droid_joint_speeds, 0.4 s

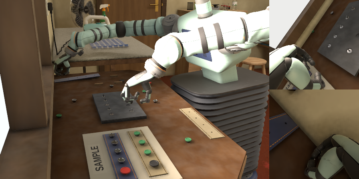R joints 79 68 -59 78 79 -66 61, 708 -348 10, 0 0 -100, 99 -13 0, 3, tips 14 27 91, 15 48 92, 5 37 62. L joints 116 91 -104 106 105 -43 26, 600 304 84, 0 0 -100, -91 42 0, 11, tips 15 -23 90, 15 -56 92, 5 -37 62. Torso joints 102. Base. Camera 926 990 406, -40 -85 -34, -91 42 0

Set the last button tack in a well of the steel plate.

[0.04, 0.03, 0.02, 0.03, 0.06, -0.07, 0.01, 1.00, 0.002, 0.013, -0.005, 0.003, -0.010, -0.005, 0.000, 0.000, -0.011, 0.00, 0.00, 0.00, 0.00, 0.00, 0.00, 0.00, 0.87, 0.000, 0.000, 0.000, 0.000, 0.000, 0.000, 0.000, 0.000, 0.000, 0.000, 0.000, 0.000, 0.000]
